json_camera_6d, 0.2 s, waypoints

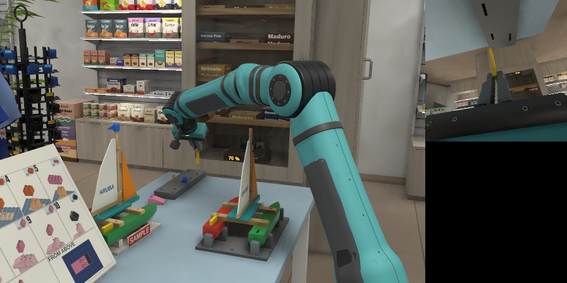R -52 19 1660, 23 55 80, -94 -8 33, 7. Base. Camera 1258, 1 -98 -21
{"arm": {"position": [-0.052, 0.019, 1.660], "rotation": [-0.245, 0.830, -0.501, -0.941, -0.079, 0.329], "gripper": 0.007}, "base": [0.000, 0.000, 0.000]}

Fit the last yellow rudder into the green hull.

{"arm": {"position": [-0.040, -0.018, 1.609], "rotation": [-0.245, 0.829, -0.502, -0.941, -0.079, 0.329], "gripper": 0.000}, "base": [0.000, 0.000, 0.000]}
